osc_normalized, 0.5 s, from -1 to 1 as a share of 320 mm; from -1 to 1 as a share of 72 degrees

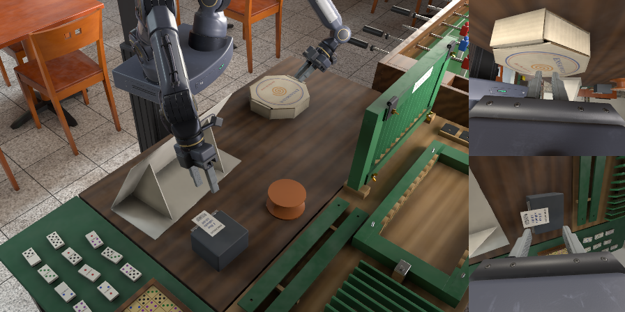R 540 -585 214, 33 -7 -94, 92 -21 34, 56. L 465 182 96, -40 -65 -64, 86 -52 0, 18. Base. Camera 1013 -1228 1046, -38 63 -68, 86 51 0

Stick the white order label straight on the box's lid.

[-0.043, -0.023, -0.192, 0.000, 0.000, 0.000, -0.02, 0.000, 0.000, 0.000, 0.000, 0.000, 0.000, 0.68, 0.000, 0.000, 0.000]
